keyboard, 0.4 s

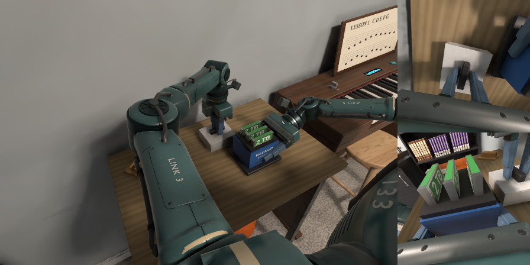R 142 514 473, -84 34 -42, -45 0 89, 88. L 24 501 555, 0 100 1, 45 1 -89, 25. Base. Camera 553, -5 68 73, 100 8 0

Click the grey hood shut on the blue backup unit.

R> x10 L> x25
